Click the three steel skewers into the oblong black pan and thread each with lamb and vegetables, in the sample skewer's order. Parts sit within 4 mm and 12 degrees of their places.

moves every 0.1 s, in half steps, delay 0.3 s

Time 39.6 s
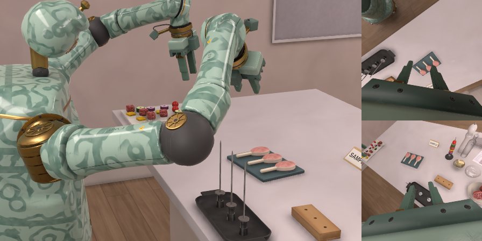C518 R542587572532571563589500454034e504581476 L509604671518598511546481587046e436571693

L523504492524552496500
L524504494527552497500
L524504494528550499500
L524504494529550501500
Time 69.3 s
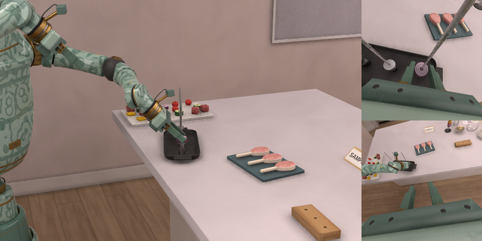C518 R432587641565571527538500408034e341581593 L504668707571571501502500400034e439620773

hold
L501496502
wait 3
L498500501500500500510
L498500501500500500509
hold
hold
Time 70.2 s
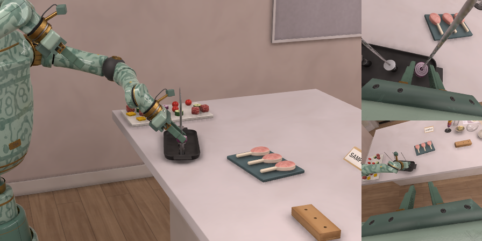C518 R432587641565571527538500408034e341582593 L504668707571571501502500400034e439620773

L487490501
L468478501
L447464508
L427456523500504500500e501478548
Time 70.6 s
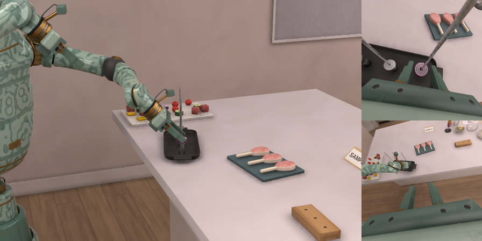C518 R432587641565571527538500408034e341582593 L504668707571571501502500400043e439620773

L430462550500508500500
L449484583500510500500
L465502605501512502500
L473508612501514502500
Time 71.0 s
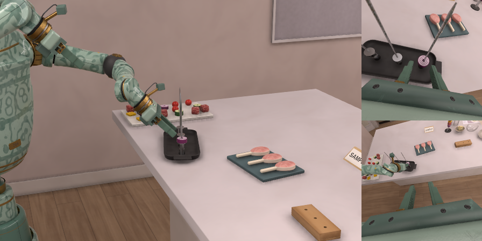C518 R432587641565571527538500408034e341581593 L493661709571570500500500400043e439618779

L474506612501516502500
L473506612500516500500
L472508610500514500500
L474508610500514500500
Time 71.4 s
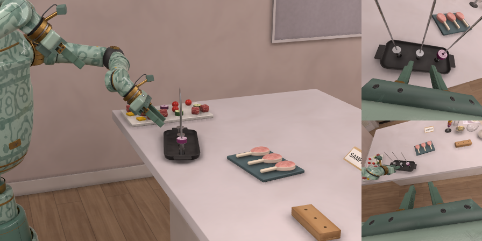C518 R432587641565571527538500408034e341581593 L485660729571570494491500400043e434615803

L474506610502514499500
L474506610503514501500
L474508610501516502500
L474506610500516500500
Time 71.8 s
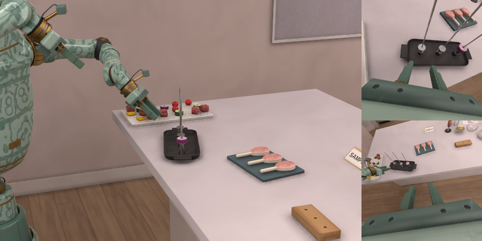C518 R432587641565571527538500408034e341581593 L479661752570570486480499402043e419610827

L472506610500514500500
L471508609498514501500
L473512608498514501500e416456523
L473518608500512500500
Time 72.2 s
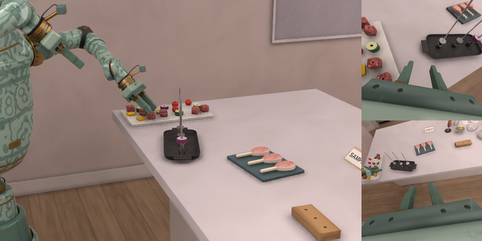C518 R432587641565571527538500408034e341581593 L473663775567571479469500405043e398600843

L477520593500510500500
L482522573
L490516546
L495508519
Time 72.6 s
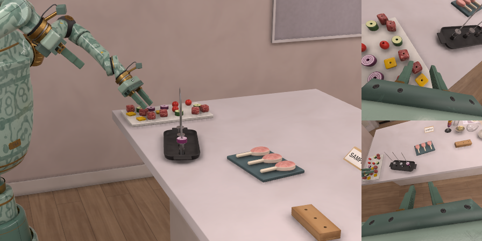C518 R432587641565571527538500408034e341582593 L467665798565571472461500408043e380590848

hold
hold
hold
hold
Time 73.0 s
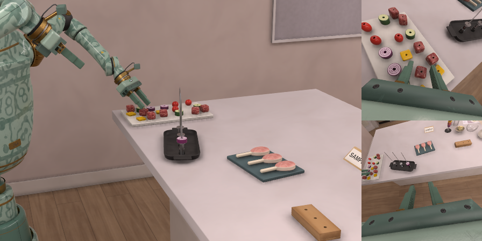C518 R432587641565571527538500408034e341581593 L465669809564571470458500409043e378584848

hold
L499502498
hold
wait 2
L497500499502502499496
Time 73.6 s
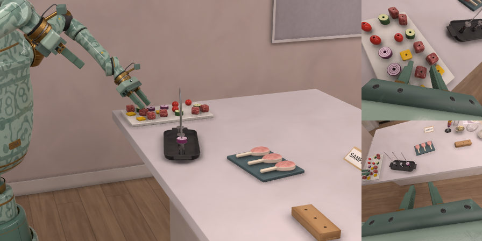C518 R432587641565571527538500408034e341581593 L465669809564571470458499409043e378585848

L495502498502504499500
L495506498500504500500
L497508499
L500510500
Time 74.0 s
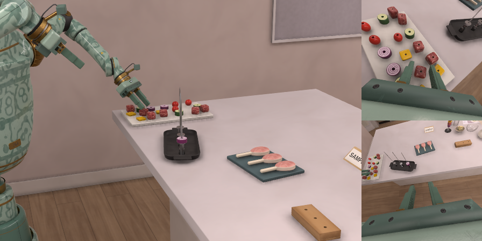C518 R432587641565571527538500408034e341581593 L465669808564571470457500410039e378585848

L500510500
L498510501
L498510501
L500512500
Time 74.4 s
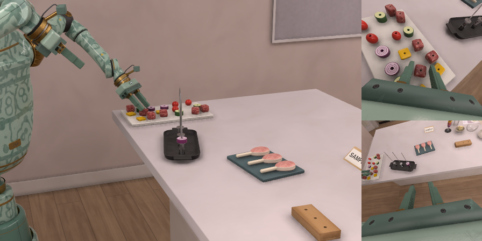C518 R432587641565571527538500408034e341581593 L464671808563571469456500410039e379586848

L500512500
L500510500
L498510501
L498508501
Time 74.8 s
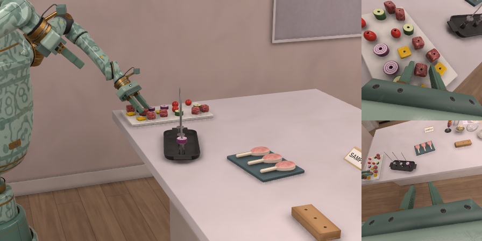C518 R432587641565571527538500408034e341581593 L464674808563571469456500410039e379588848

hold
hold
hold
hold
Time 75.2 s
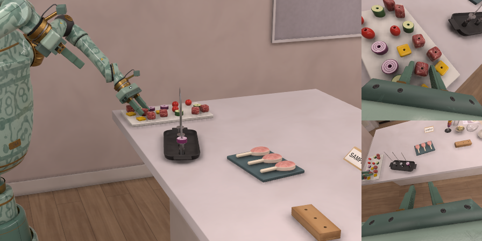C518 R432587641565571527538500408034e341581593 L464676808563571469456500410039e379591849

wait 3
L498498501500500500497
hold
L500498500500500500497
hold
L500500500500500500497
hold
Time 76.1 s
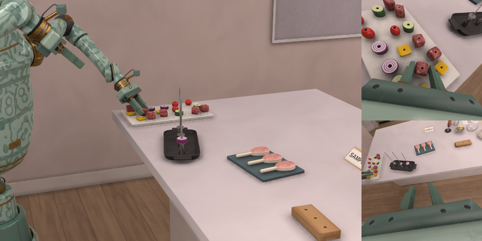C518 R432587641565571527538500408034e341581593 L464676808563571469456500410034e379590849

hold
hold
L500488500500500500497
L500466500500500500496
L502438490500498500509e491454493
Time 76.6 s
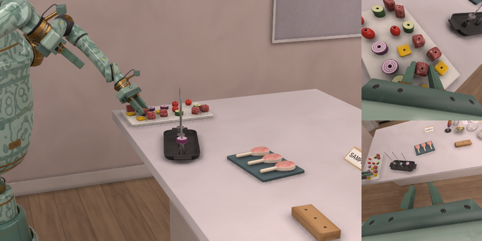C518 R432587641565571527538500408034e341581593 L464676808563571469456500410031e379590849

L504416474e487448490
L510414452500494500500e489472496
L518430427500488500500
L525444413499486498500
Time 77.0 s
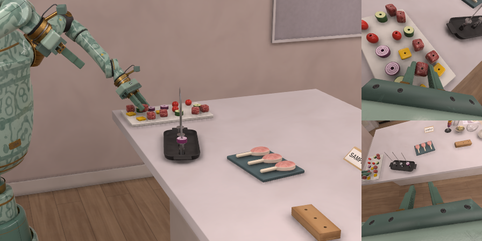C518 R432587641565571527538500408034e341581593 L464669808564571470457500410030e378585848

L527452407499484498500
L526454406500484500500
L524452405500484500500
L525454406499484498500
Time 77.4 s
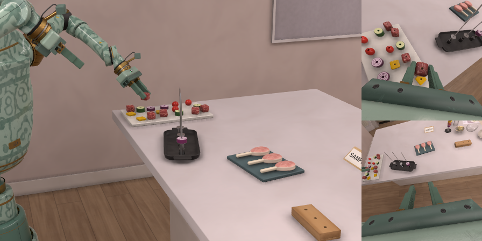C518 R432587641566571527538500408034e341581593 L468654794566571474463500407031e379585848

L525454406499484498500
L525454406500484500500
L525454406500484500500
L525456406500484500500e604546404
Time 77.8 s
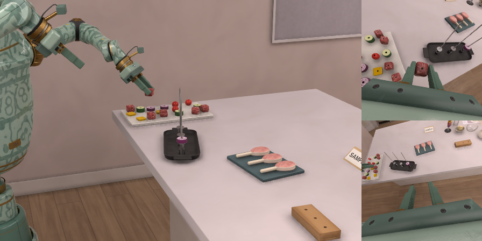C518 R432587641565571527538500408034e341581593 L473644774568571482474500403031e396596844

L525454406502484499500
L522454405502484499500
L522456405502484499500
L524458405499486498500
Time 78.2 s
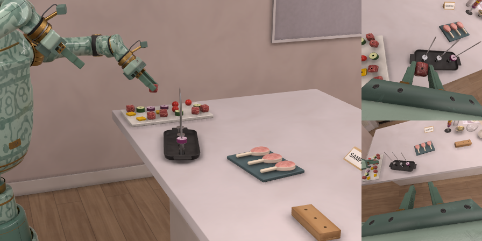C518 R432587641565571527538500408034e341581593 L479635754569571489486499401031e419609827

L525464402499488498500
L524476400500490500500
L524490396
L522502405
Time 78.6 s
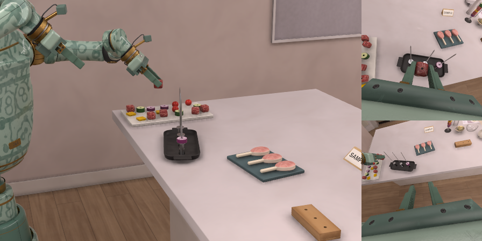C518 R432587641565571527538500408034e341581593 L484626734570571498497500400031e435609802

L516508427
L512506458
L505502482
hold
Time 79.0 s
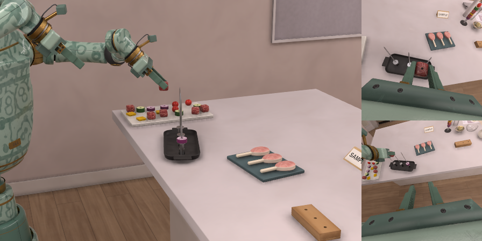C518 R432587641565571527538500408034e341581593 L490623712570571502502500400031e441607779

hold
hold
hold
L522502501
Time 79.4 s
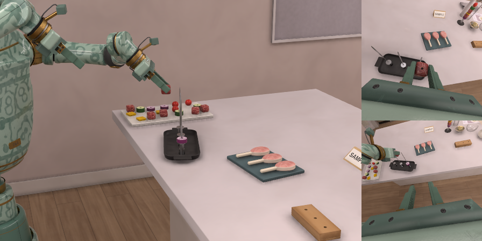C518 R432587641565571527538500408034e341581593 L491624707570571501502500400031e441607773

L545502502
L554504503
L549504503
L534508503
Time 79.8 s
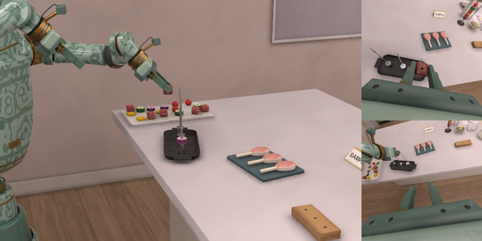C518 R432587641565571527538500408034e341581593 L494624707570571501502500400031e441608773

L518510501
L507518501
L503524501
L500540500
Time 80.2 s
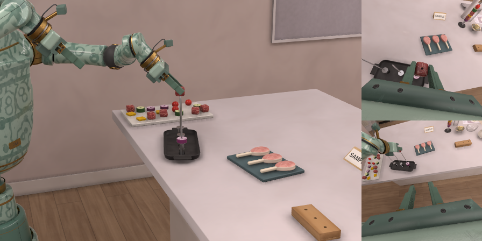C518 R432587641565571527538500408034e341581593 L503626707570571501502500400031e441608771

L500554500
L498574501
L498588501
L498598501
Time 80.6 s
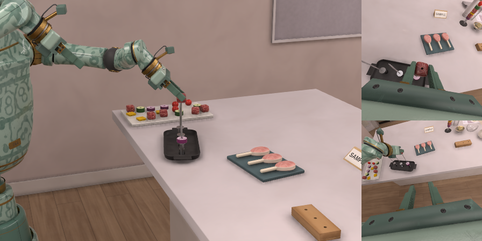C518 R432587641565571527538500408034e341581593 L504633707571571501502500400031e441611771

L500592500
L500580500
L498562501
L498534501
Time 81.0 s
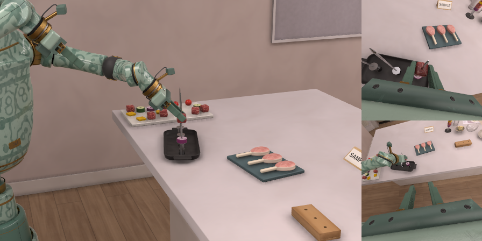C518 R432587641565571527538500408034e341581593 L504652707570571501502500400031e439619773

L498510501
hold
hold
L500498500500500500510
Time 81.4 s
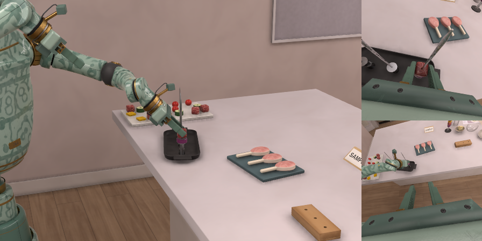C518 R432587641565571527538500408034e341581593 L504663707571571501501500400031e437625773

L500498500500500500509
L496498500
L476492500
L451484502
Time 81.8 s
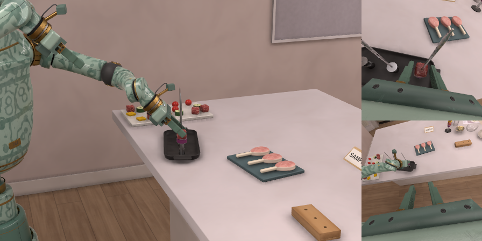C518 R432587641565571527538500408034e341581593 L504663707571571501501500400041e437625773

L423474503500498500500
L408472514500496500500
L417482545502492499500e496504545
L438496584502484499500
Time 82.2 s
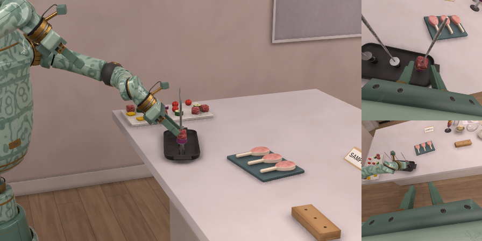C518 R432587641565571527538500408034e341581593 L497661707570571501501500400040e437626775

L459504605500480500500
L469508614500478500500
L472510617501478502500
L471512618501478502500
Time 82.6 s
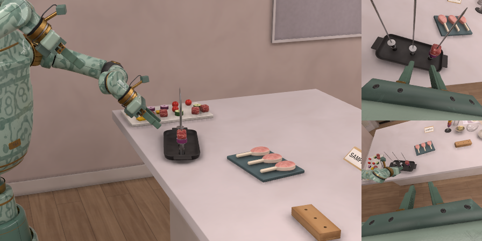C518 R432587641565571527538500408034e341581593 L481658719571570506509500400040e436627784

L471512618503478501500
L472512617502478499500
L472512617500478500500
L472512617501476502500
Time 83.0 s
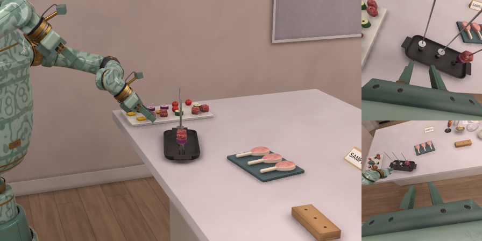C518 R432587641565571527538500408034e341581593 L475660742569571516524499403040e431626803

L471512618501476502500
L471512618500478500500
L472516615502482499500
L473522608503486501500
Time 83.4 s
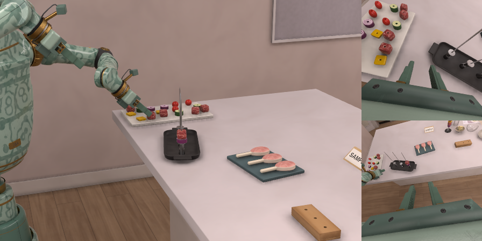C518 R432587641565571527538500408034e341581593 L469662767565571527539500408040e422621821

L477524587501490502500
L483522562
L492514532
L497504512
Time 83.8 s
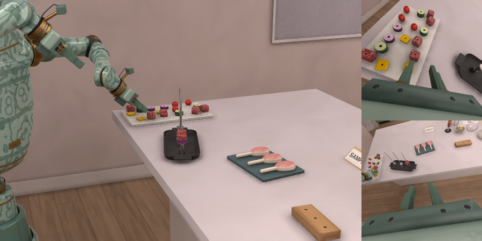C518 R432587641565571527538500408034e341581593 L464666790561571535550500413040e409610835

hold
hold
L500500500
L501502502500504500500
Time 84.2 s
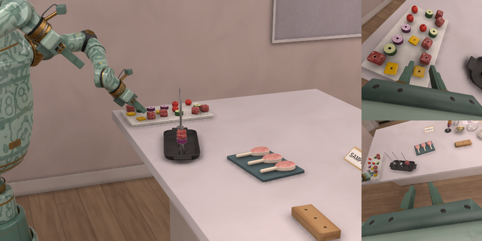C518 R432587641565571527538500408034e341581593 L462669796561571536551500414040e404605839

L502506504500510500500
L500508504
L500510504
L499510503
L500510500
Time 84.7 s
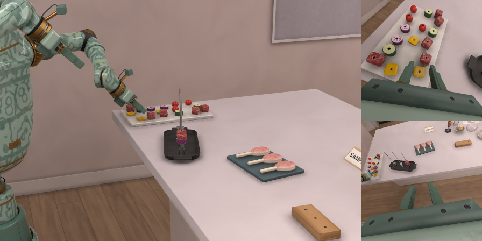C518 R432587641565571527538500408034e341581593 L462670796562571534548500412040e403604840

L499510498
L498512501
L498512501
L500510500
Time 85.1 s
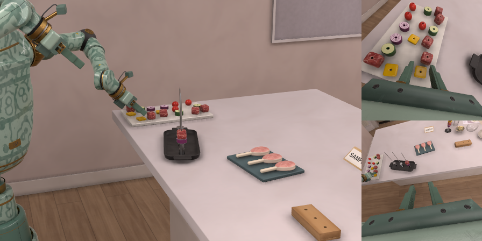C518 R432587641565571527538500408034e341581593 L462672797562571533547500412040e403605840

L500510500
L500510500
L497512499
L497512499
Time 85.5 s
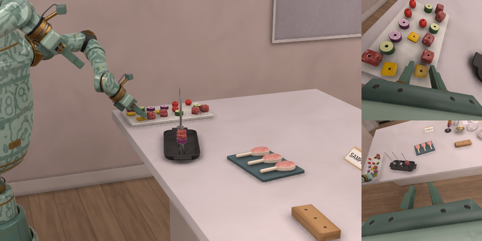C518 R432587641565571527538500408034e341581593 L462674797562571533547500412040e403606840

L500510500
L501510502
L500500500
hold
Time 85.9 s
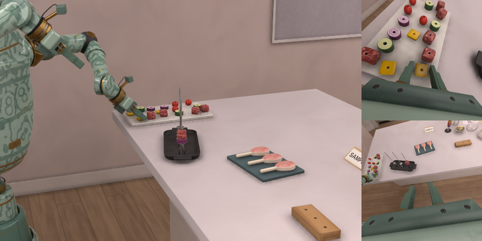C518 R432587641565571527538500408034e341581593 L462677797562571533547500412040e404607839

hold
hold
hold
hold
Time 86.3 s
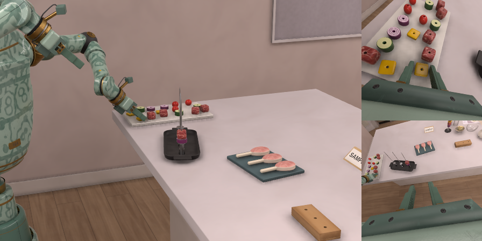C518 R432587641565571527538500408034e341581593 L462677796562571533547500412040e404607839

L501500502500500500497
hold
L501500502500500500497
hold
L500498500500500500497
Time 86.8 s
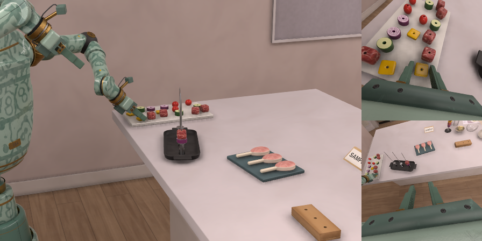C518 R432587641565571527538500408034e341581593 L462677796562571533547500412037e404607839

hold
L500496500
L500478500
L500454496
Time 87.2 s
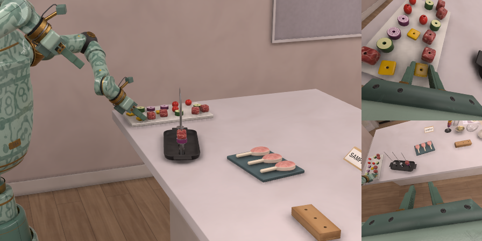C518 R432587641565571527538500408034e341581593 L462677797562571533547500412032e404607839

L502428484500502500500
L509412470500504500500
L518420446500508500500
L525436423500512500500
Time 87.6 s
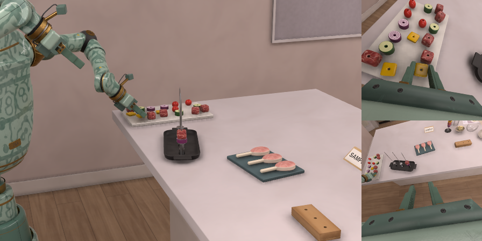C518 R432587641565571527538500408034e341581593 L462673796562571533547500412032e403605840

L528446409500514500500
L529448407500514500500
L529448407499514498500
L531448406499514498500
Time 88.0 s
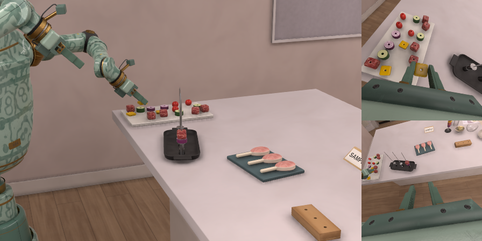C518 R432587641566571527538500408034e341581593 L466656786564571529541500409032e407607837

L529450407502514499500
L529450407500514500500
L529450407499514498500
L527450407499514498500
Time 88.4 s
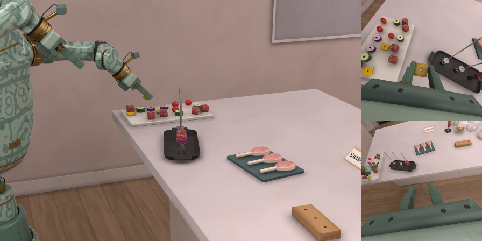C518 R432587641565571527538500408034e341581593 L472646766567571522532500405032e421615824

L527450407500514500500
L529454407500516500500
L530460404499516498500
L529468402499516498500
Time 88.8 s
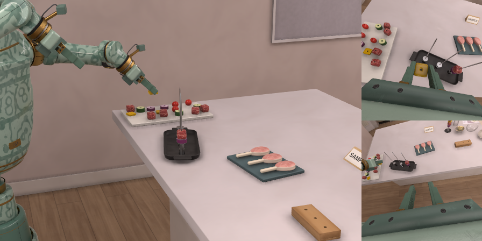C518 R432587641565571527538500408034e341581593 L479635746569571516523500403032e432616806

L530478399500516500500
L529488402500516500500
L523498418497512499500
L518502442497510497500
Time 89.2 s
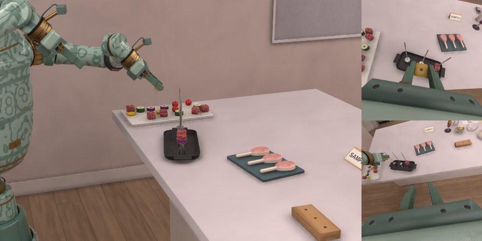C518 R432587641565571527538500408034e341581593 L485627726570571509512501401032e439614787

L511500469
L503500492499502498500
hold
hold
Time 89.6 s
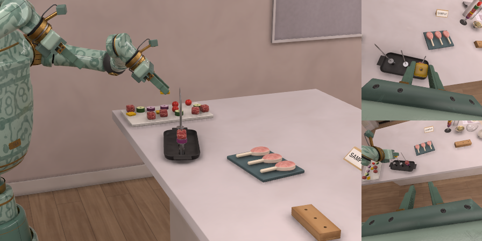C518 R432587641565571527538500408034e341581593 L491626708570571502503500400032e440614772

hold
hold
hold
hold
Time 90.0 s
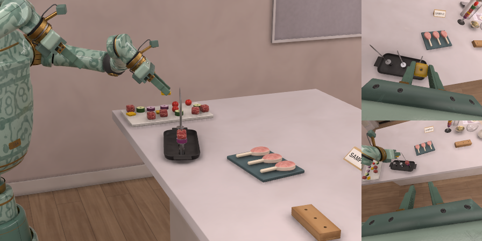C518 R432587641565571527538500408034e341581593 L491626707571571501502500400032e440615771

hold
L523500503
L547500503
L555502500
L548504501
L533508501
L517512499
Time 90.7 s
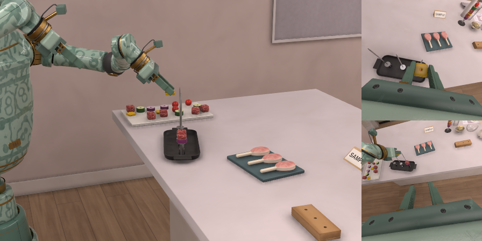C518 R432587641565571527538500408034e341581593 L496626707571571502502500400032e440614771

L506518499
L500524500
L499542503
L498562501
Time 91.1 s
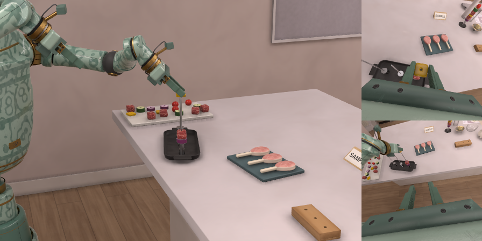C518 R432587641565571527538500408034e341581593 L504628707571571502502500400032e440614769

L500586500
L500600500
L501590502
L499570503
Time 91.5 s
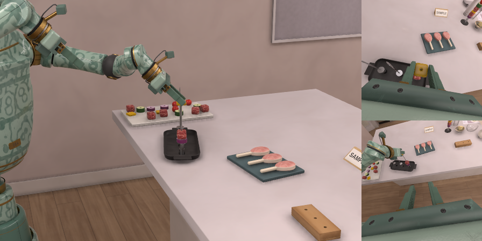C518 R432587641565571527538500408034e341581593 L504637707571571501502500400032e439618771

L498538501
L498514501
hold
hold
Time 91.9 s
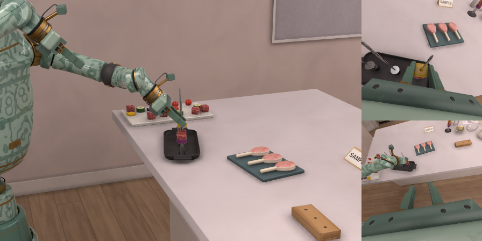C518 R432587641565571527538500408034e341581593 L504655707571571501502500400032e437626772

hold
hold
L500496500
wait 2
L498498501
